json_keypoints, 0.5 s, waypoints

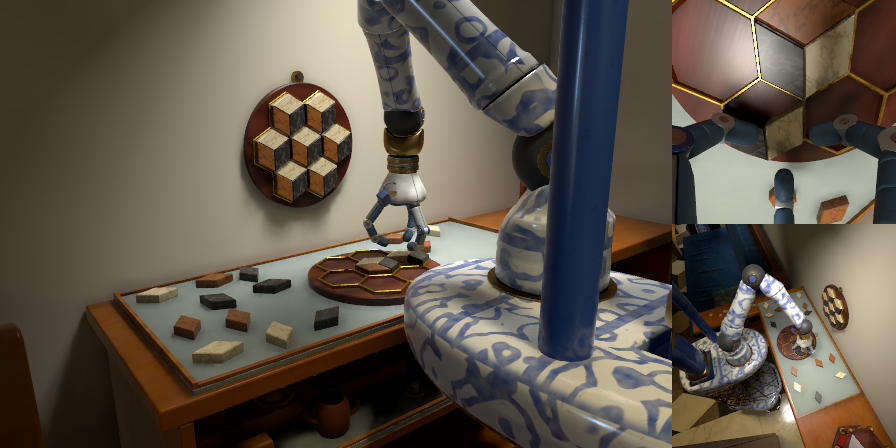R 440 -77 54, 3 0 -100, 100 -6 3, 47, tips 0 -32 133, 27 16 133, -27 16 132. Base. Camera -343 622 374, 79 -55 -25, -58 -82 -3
{"arm": {"points": [436.7, -77.3, 174.0, 406.4, -75.0, 53.2, 473.3, -79.0, 55.0], "thumb": [0.0, -31.5, 132.7], "index": [27.3, 15.9, 132.6], "middle": [-27.1, 15.8, 132.4]}, "base": [0.0, 0.0, 0.000]}

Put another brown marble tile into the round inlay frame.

{"arm": {"points": [570.2, -177.4, 176.2, 536.9, -173.5, 56.1, 604.1, -180.0, 56.3], "thumb": [0.0, -31.6, 132.7], "index": [27.4, 16.0, 132.5], "middle": [-27.2, 15.9, 132.3]}}
